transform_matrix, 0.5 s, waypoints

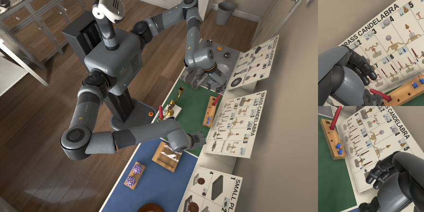R 601 -181 223, 0 0 -100, 71 70 0, 38, tips 17 20 123, 26 74 125, 6 74 125, -13 40 66. L 588 125 289, 1 2 -100, -99 -15 -1, 26, tips 17 -25 123, 25 -68 124, 6 -68 125, -13 -41 67. Base. Camera 539 -428 996, -21 40 -89, 88 47 0
right matrix: -0.704 0.710 0.000 0.601 0.710 0.704 0.003 -0.181 0.002 0.002 -1.000 0.223; gripper: 0.038; thumb: 0.017 0.020 0.123; index: 0.026 0.074 0.125; middle: 0.006 0.074 0.125; ring: -0.013 0.040 0.066
left matrix: 0.152 -0.988 0.010 0.588 -0.988 -0.151 0.019 0.125 -0.017 -0.012 -1.000 0.289; gripper: 0.026; thumb: 0.017 -0.025 0.123; index: 0.025 -0.068 0.124; middle: 0.006 -0.068 0.125; ring: -0.013 -0.041 0.067
base: 0.000 0.000 0.000

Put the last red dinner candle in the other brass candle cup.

right matrix: -0.704 0.710 0.000 0.600 0.710 0.704 0.002 -0.181 0.002 0.002 -1.000 0.223
left matrix: 0.150 -0.989 0.000 0.652 -0.989 -0.150 0.005 0.204 -0.005 -0.001 -1.000 0.203; gripper: 0.027; middle: 0.006 -0.069 0.125; ring: -0.013 -0.041 0.066
